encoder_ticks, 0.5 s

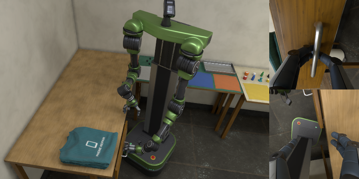R joints -21 -26 132 41 -101 102, 251 -79 842, 0 0 -100, 33 -94 0, 92, tips 0 -55 146, 12 54 147, -12 54 147. L joints -5 -2 56 59 -42 -97, 458 11 655, 49 -87 -11, -6 9 -99, 0, tips 0 2 142, 12 0 143, -12 -1 144. Torso joints 618. Base. Camera 1240 583 2113, -64 -42 -65, -58 81 5
1813,1750,3553,2517,895,3204,92,0,-55,146,12,54,147,-12,54,147,1992,2020,2683,2717,1568,940,0,0,2,142,12,0,143,-12,-1,144,618,0,0,2048

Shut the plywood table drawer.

1815,1750,3552,2517,895,3203,92,0,-55,146,12,55,147,-12,54,147,1948,2048,2654,2726,1602,965,0,0,-16,132,12,13,137,-12,13,138,618,0,0,2048
